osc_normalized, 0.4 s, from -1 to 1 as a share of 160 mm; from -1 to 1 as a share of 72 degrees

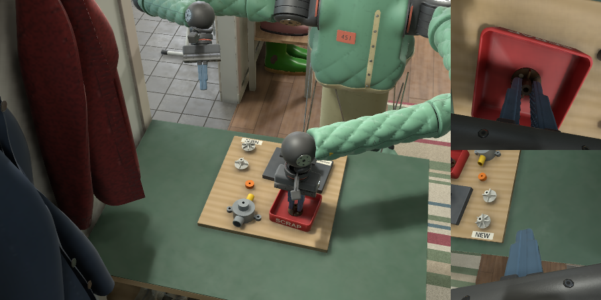R 574 -437 1002, 64 18 -74, 28 -96 0, 0. L 856 -103 861, 0 0 -100, -12 -99 0, 12. Base. Camera 1878 28 2052, -69 -22 -69, -26 97 -5

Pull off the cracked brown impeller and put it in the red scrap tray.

[0.000, 0.000, 0.000, 0.000, 0.000, 0.000, 1.00, 0.001, 0.003, 0.000, 0.000, 0.000, 0.000, 0.49, 0.000, 0.000, 0.000]
